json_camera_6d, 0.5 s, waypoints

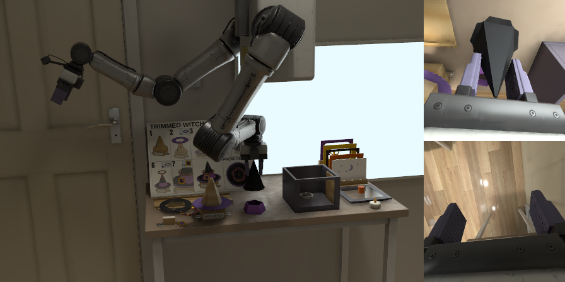R -531 -152 1673, -47 87 14, -12 -22 97, 94. L 155 110 1760, 4 97 24, 100 -3 -1, 38. Base. Camera 628, -3 -97 -23
{"right": {"position": [-0.531, -0.152, 1.673], "rotation": [-0.876, -0.434, -0.210, -0.122, -0.222, 0.967], "gripper": 0.094}, "left": {"position": [0.155, 0.110, 1.760], "rotation": [-0.001, -0.238, 0.971, 0.999, -0.034, -0.007], "gripper": 0.038}, "base": [0.000, 0.000, 0.000]}

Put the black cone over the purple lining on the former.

{"right": {"position": [-0.532, -0.152, 1.673], "rotation": [-0.876, -0.433, -0.210, -0.122, -0.222, 0.967], "gripper": 0.094}, "left": {"position": [0.024, 0.042, 1.618], "rotation": [0.409, -0.226, 0.884, 0.912, 0.063, -0.405], "gripper": 0.035}, "base": [0.000, 0.000, 0.000]}
